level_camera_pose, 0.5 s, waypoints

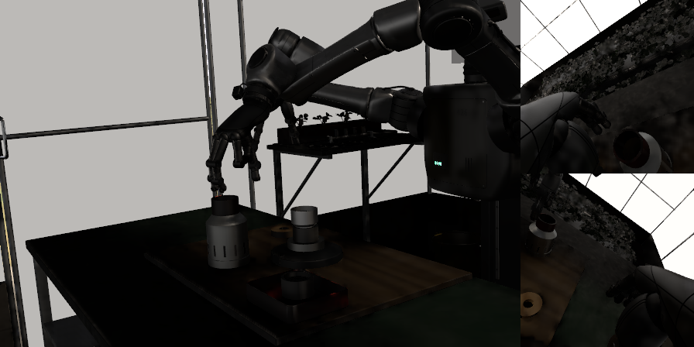R 29 145 1376, 0 100 0, -93 0 -36, 104, tips 9 -10 133, 25 112 135, 7 113 135, -11 113 131. L -56 176 1059, 1 100 1, 62 -1 78, 84, tips 10 -1 134, 26 -101 135, 7 -101 135, -11 -43 71. Camera 351, -1 16 99, 100 6 0
R507536594500600500407500464104t500500500i500500500m500500500r500500500 L486544515501600501562499578084t500500500i500500500m500500500r500500500

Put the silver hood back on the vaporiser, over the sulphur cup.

L480546515500600500562500578084
